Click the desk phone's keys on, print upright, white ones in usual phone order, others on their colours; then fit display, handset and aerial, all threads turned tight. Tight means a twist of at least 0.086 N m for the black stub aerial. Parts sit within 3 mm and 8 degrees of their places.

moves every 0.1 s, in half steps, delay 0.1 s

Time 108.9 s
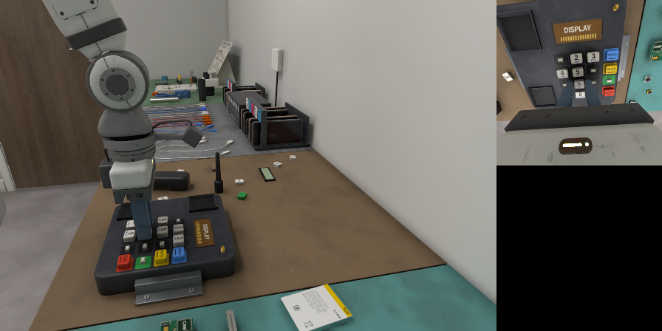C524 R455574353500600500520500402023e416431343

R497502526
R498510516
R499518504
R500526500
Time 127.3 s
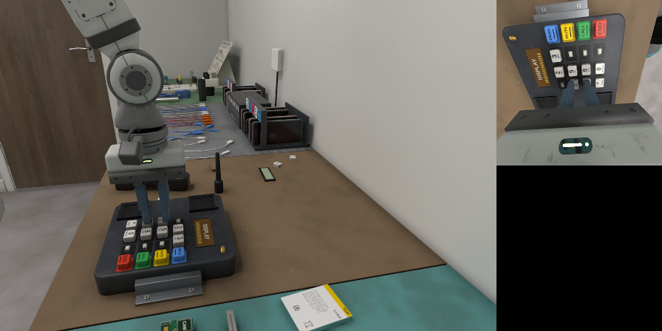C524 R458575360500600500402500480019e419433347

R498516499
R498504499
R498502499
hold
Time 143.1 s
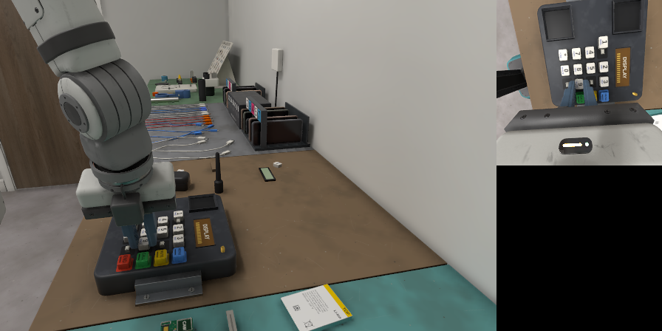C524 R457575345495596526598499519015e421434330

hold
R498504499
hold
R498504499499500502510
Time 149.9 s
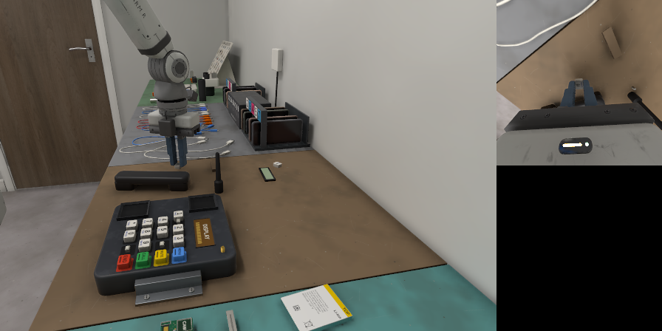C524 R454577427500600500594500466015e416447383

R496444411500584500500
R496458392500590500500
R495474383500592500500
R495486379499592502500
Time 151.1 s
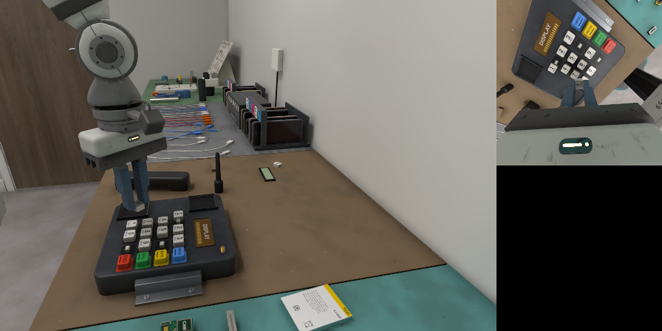C524 R451567353500600501424501435015e406427341

R500522436498586499500
R501522462500564500500
R499520485499538502500
R499512497500518500500
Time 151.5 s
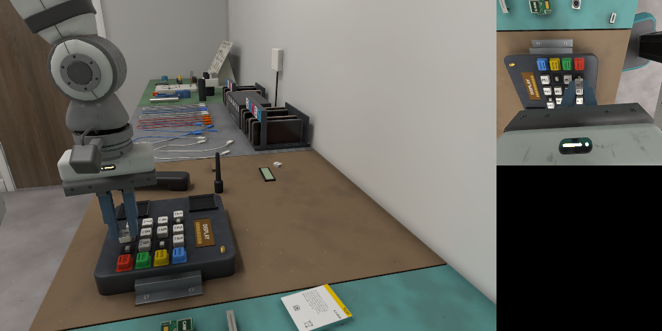C524 R450571344500600500402500478015e411429337

R500504500
hold
hold
R502506501
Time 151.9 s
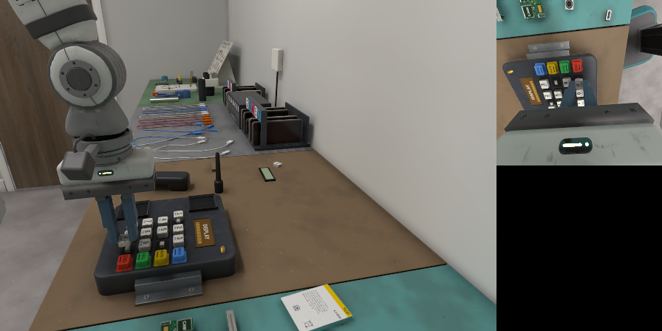C524 R450572344500600501402501480015e411429337

R503512499
R503512499
R500510500
R498508499
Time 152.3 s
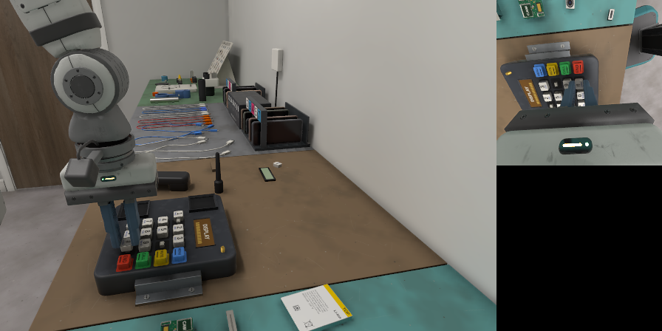C524 R451574344500600501402501480015e414430338

R500506500
hold
R500502500497500501500
hold
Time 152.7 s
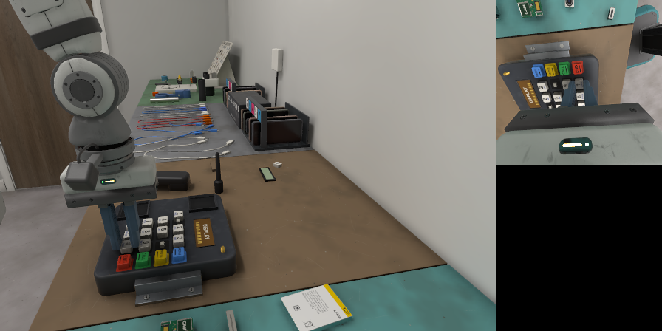C524 R451575344500600500402500480015e415430338

hold
R500502500500500500510
R500502500500500500504
hold
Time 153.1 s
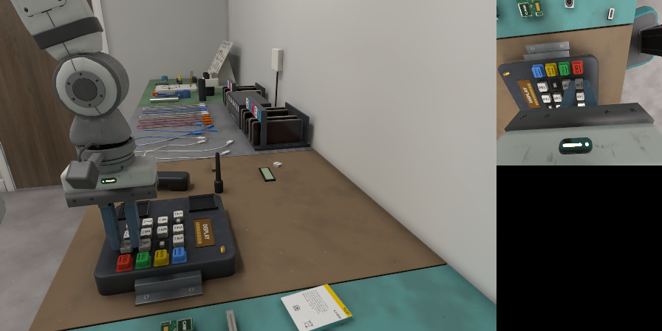C524 R450575344500600500402500480019e415430338

hold
hold
hold
hold
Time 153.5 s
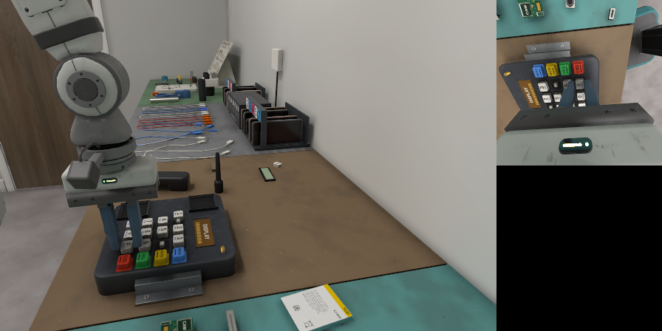C524 R451575344501600500402501480019e415430338

R498494499
R494488498
R484490496
R476498496
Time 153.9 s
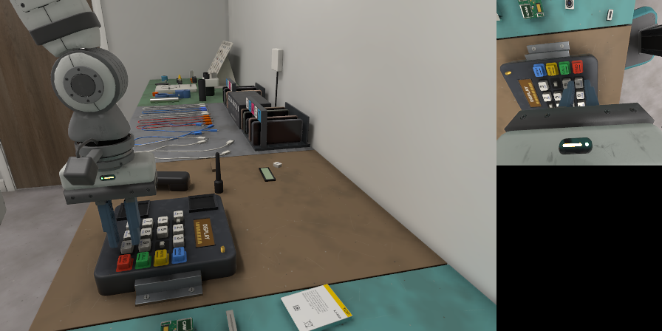C524 R449573344500600500402500480019e412429338

R482508496
R492514497
R500522500
R500530500
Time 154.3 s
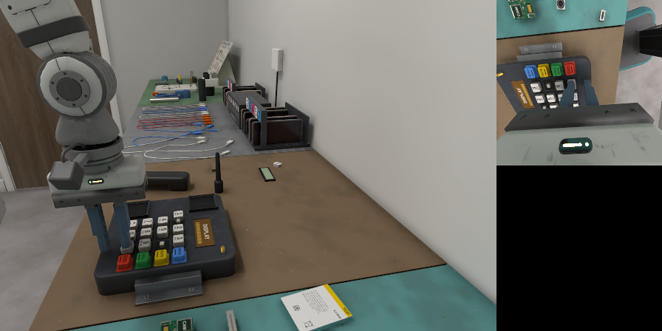C524 R447575343501600500402501480019e413430338

R500530500
R500528500
R500514500
R500502500
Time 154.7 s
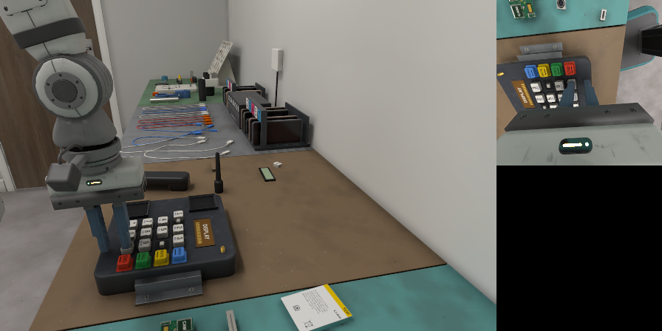C524 R447575343502600500402502480019e413430338

R500500500
hold
hold
R505490504
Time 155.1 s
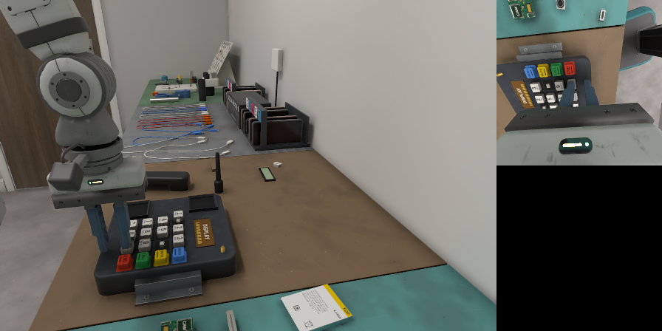C524 R447575343500600500402500480019e413430338

R514482509500500500505
R530482524500496500500
R549488541500492500500
R570492559500488500500
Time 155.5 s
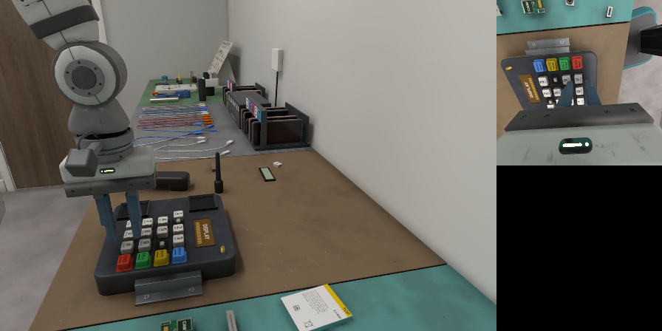C524 R452572347500600500402500478024e411429338

R582494572500486500500
R590496581502486501500
R590498586502486501500
R589498588500486500500
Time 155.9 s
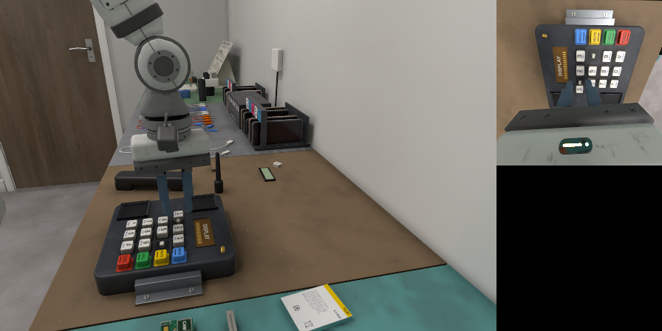C524 R472570365500600500405499467024e422435348

R586498591501486498500
R580498595501486498500
R577500598501488498500
R572500601502488501500
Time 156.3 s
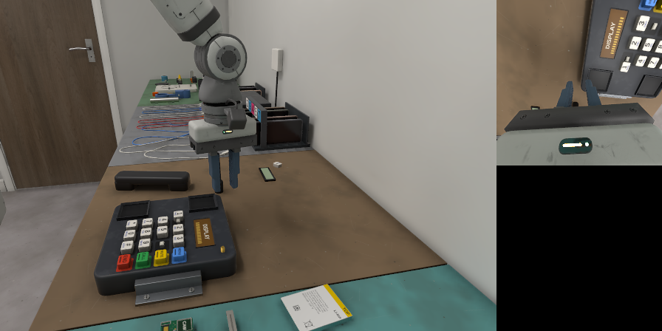C524 R490570385500600499409500458024e431445359

R569502604502486501500
R563502608501486498500
R558504610501486498500
R553506611501486498500
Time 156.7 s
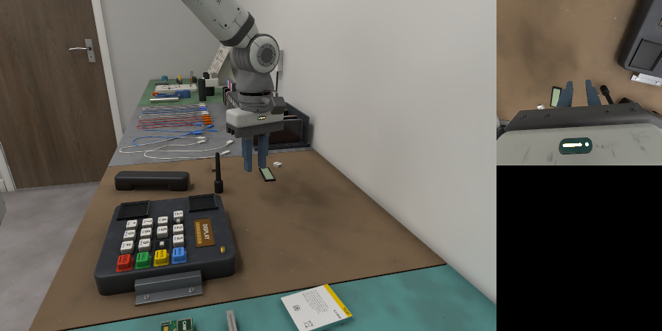C524 R504571409500600499414499449024e439457371

R552510610503486499500
R547514606503486499500
R539518597500486500500
R531522579500486500500
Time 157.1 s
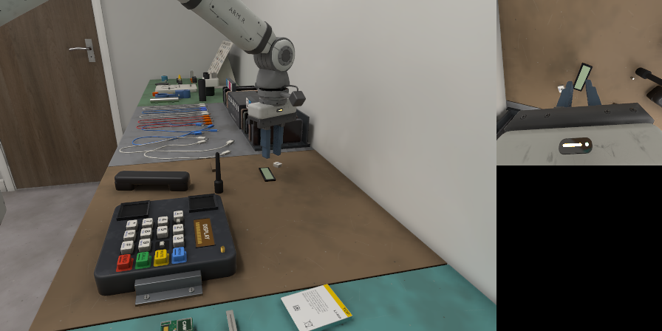C524 R514574431500600499420499440024e445475383

R523524559503488499500
R515522535503490499500
R507520515
R504512506
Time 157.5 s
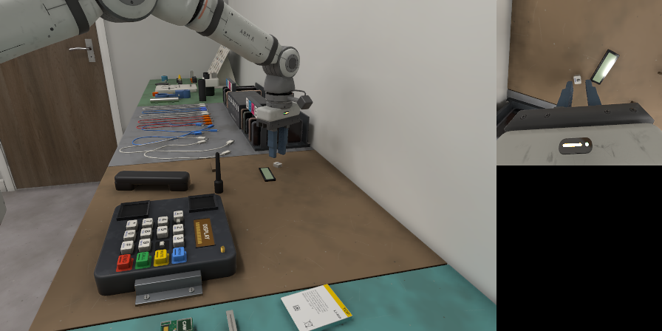C524 R517579440500600500424499435024e448487388

R501502503
hold
hold
R500510500500496500500
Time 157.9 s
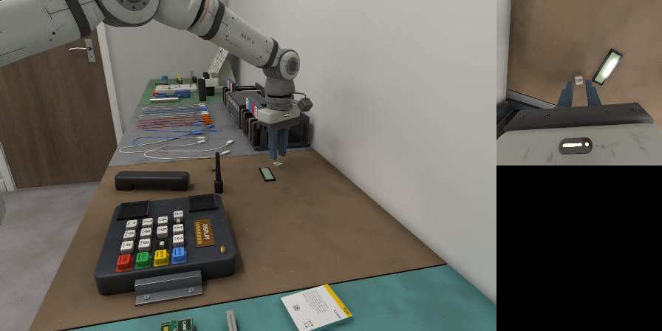C524 R517579441500600500424500435024e448488388

R500520500500494500500
R500524500500496500500
R500520500
R501512498
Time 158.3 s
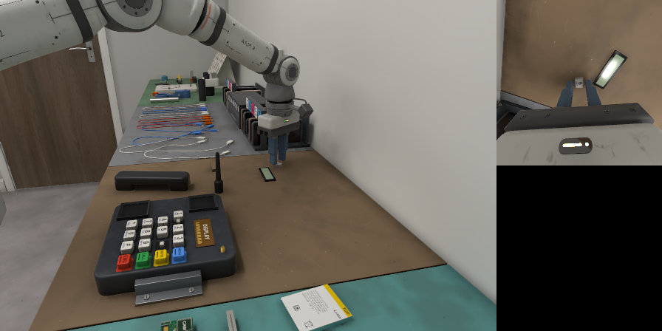C524 R517583441500600500426500432024e448489388

hold
hold
R498498499500500500488
hold
hold
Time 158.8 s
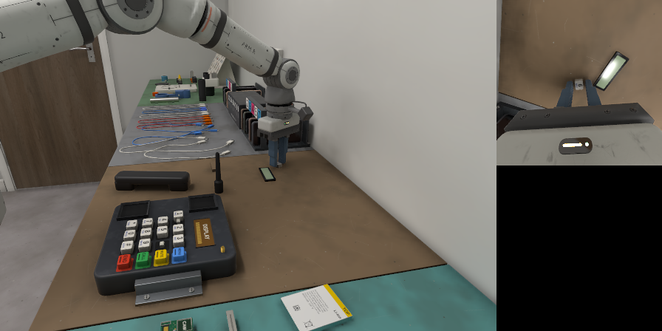C524 R517584440500600500426500432019e449490388

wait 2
R500498500500500500495
hold
R500500500
hold
R500498500
R500486500
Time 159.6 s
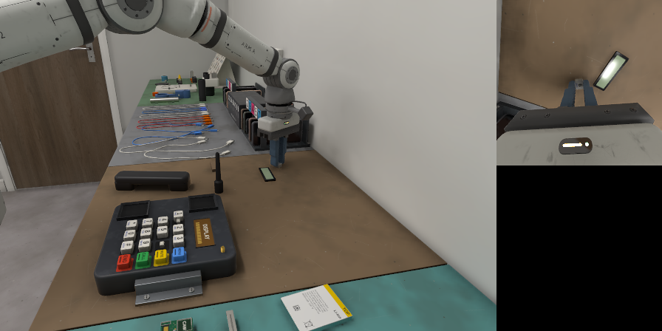C524 R517584440500600500426500432015e449490389

R498474495500496500500
R494460476500476500500
R489452454500456500500
R481452423500438500500
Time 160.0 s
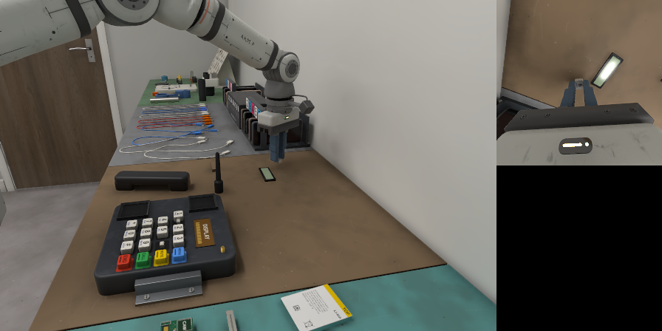C524 R517579439500600500432500427015e448485387

R472460396498428499500
R464470383498424499500
R460480377498424499500
R455488377497424501500
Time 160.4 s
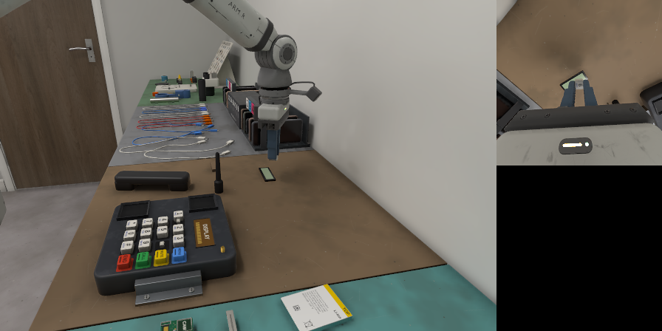C524 R511571418501600500476500403015e443465375

R451492378497422501500
R445496382499422502500
R438498384500424500500
R432500388498424499500
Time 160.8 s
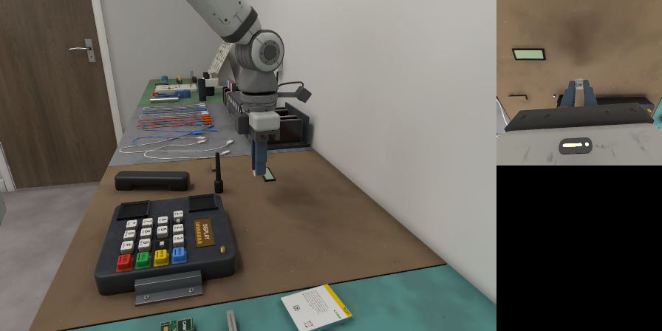C524 R501569392500600501532500405015e436450361

R424500392498422499500
R418502398497422501500
R416502402497422501500
R418504409497422501500
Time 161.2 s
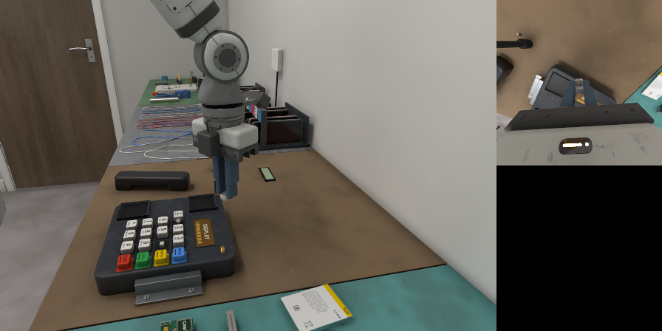C524 R482569366500600501583500444015e425437347

R423506419498422499500
R435506434498422499500
R448508449497426501500
R465510468497446501500
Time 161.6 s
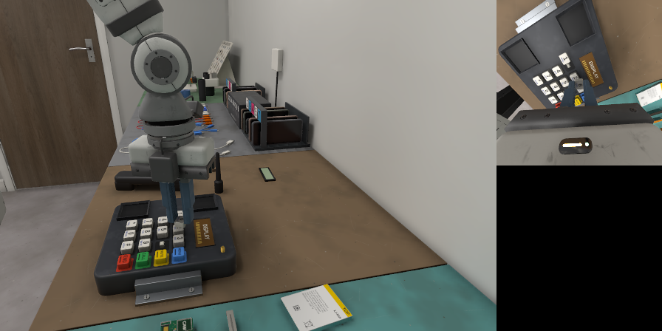C524 R468570351501600501600499491015e419433341

R479510482500468500500
R493504491500484500500
hold
R500500500
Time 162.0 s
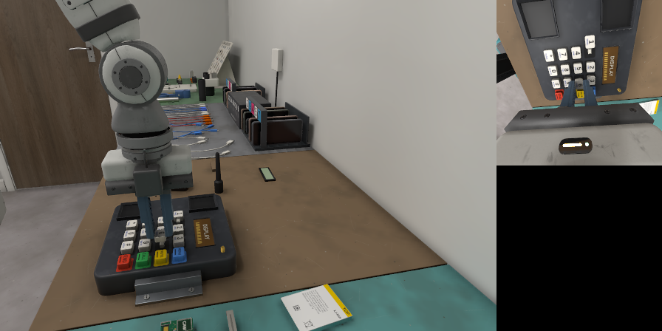C524 R463572346500600500598500520015e418432339

hold
hold
hold
R502506501
R502510501
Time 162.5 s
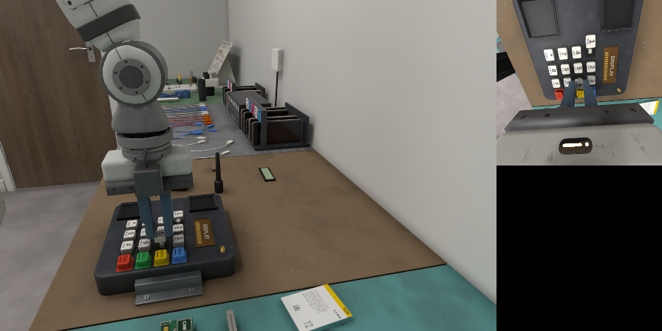C524 R463572346500600500598500520015e418432339

R500512500
R500510500
R500508500
R500506500
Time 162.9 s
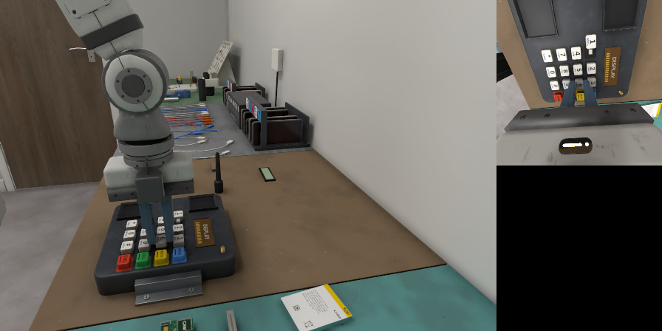C524 R463574346500600500598500520015e420433339

R500506500
hold
hold
R500502500500500500510
R500502500500500500504
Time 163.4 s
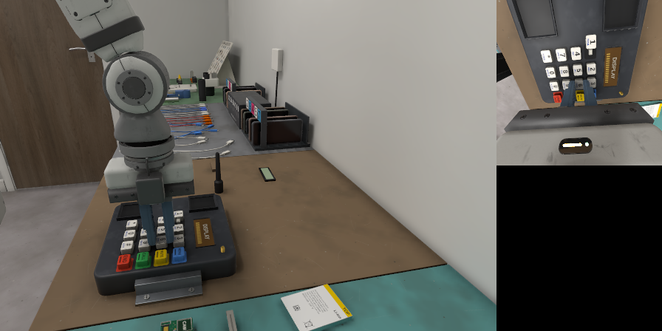C524 R463575346500600500598500520015e421434339

hold
hold
hold
hold
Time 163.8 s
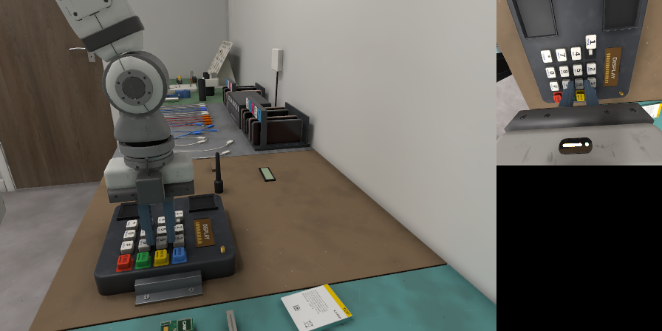C524 R463575346500600500598500520019e421434339

R500498500
R500490500
R508488501
R520494503
R522504504
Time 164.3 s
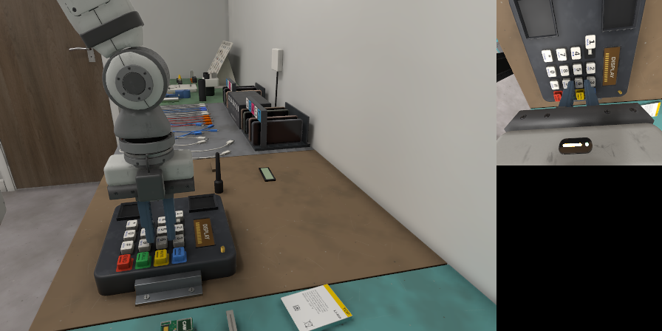C524 R464573347500600500598500520019e420433339

R514510503
R504518501
R500526500
R498528499
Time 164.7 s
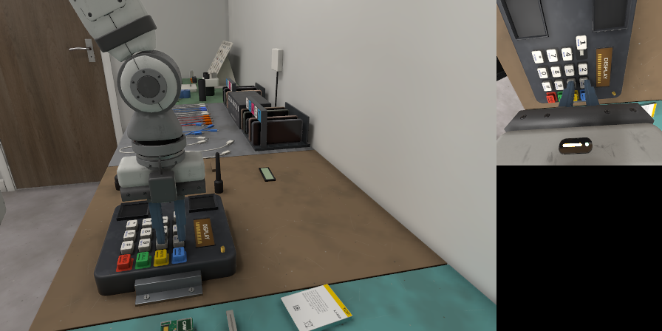C524 R467575347500600500598500520019e423435340

R498530499
R498522499
R498508499
R498502499
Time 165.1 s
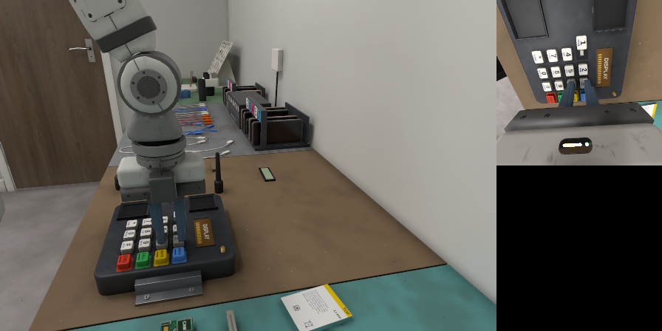C524 R467575347500600500598500520019e423435340

R498500499
hold
hold
hold
